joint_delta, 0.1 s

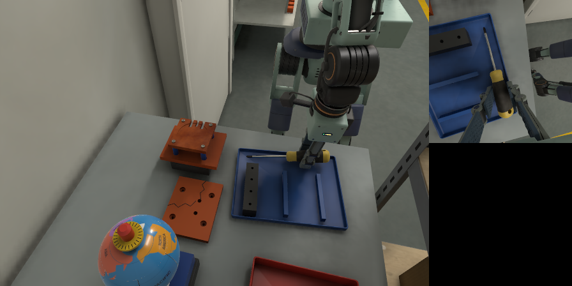R joints 25 43 17 112 -26 36 100, 437 -97 42, -13 -3 -99, -99 0 13, 32. Torso joints 397. Base. Camera 902 -241 589, -65 -12 -75, -15 99 -3

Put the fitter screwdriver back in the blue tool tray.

R503525503479507512489495 B500500500
